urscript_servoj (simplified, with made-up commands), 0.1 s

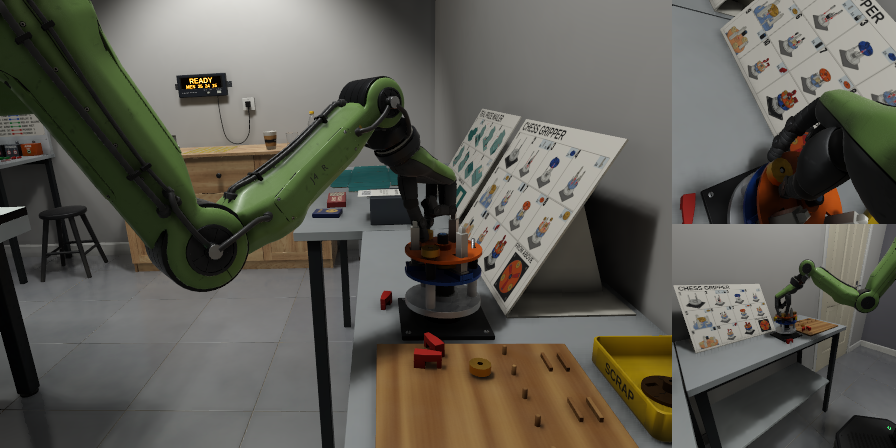R joints 20 3 103 -86 2, 573 -183 134, 0 -4 -100, 100 -4 0, 3, tips 3 35 125, 27 59 126, 7 45 75, -10 40 67. Torso joints 765. Base. Camera 53 -676 352, 56 78 -27, 80 -59 -5
servoj([0.3526, 0.0559, 1.7942, -1.5061, 0.0272])
rq_move(248)
set_thumb([0.003, 0.035, 0.125])
set_index([0.027, 0.059, 0.126])
set_middle([0.007, 0.045, 0.075])
set_ring([-0.010, 0.040, 0.067])
set_torso([0.765])
set_base([0.000, 0.000, 0.0000])

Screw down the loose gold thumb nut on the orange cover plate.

servoj([0.3525, 0.0565, 1.7934, -1.5057, 0.0274])
rq_move(255)
set_thumb([0.014, 0.041, 0.123])
set_index([0.021, 0.053, 0.123])
set_base([0.000, 0.000, -0.0003])
